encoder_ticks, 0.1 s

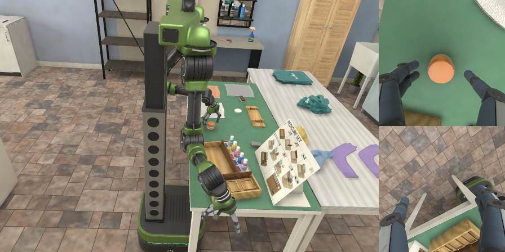R joints 80 0 111 31 -85 132, 207 -621 936, 0 0 -100, -88 47 0, 126, tips 0 -75 146, 12 74 147, -12 74 147. L joints -9 -45 131 -28 -55 -133, 240 238 869, 0 0 -100, 88 47 0, 87, tips 0 53 145, 12 -52 146, -12 -52 147. Torso joints 705. Base. Camera 10 -1308 1866, 4 83 -56, 100 -1 7
2959,2050,3310,2398,1084,3553,126,0,-75,146,12,74,147,-12,74,147,1946,1533,3537,1728,1422,535,87,0,53,145,12,-52,146,-12,-52,147,705,0,0,2048

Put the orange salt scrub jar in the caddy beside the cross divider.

2959,2050,3309,2398,1085,3553,126,0,-75,146,12,74,147,-12,74,147,1940,1537,3519,1718,1430,552,78,0,48,145,12,-47,146,-12,-48,147,705,0,0,2048
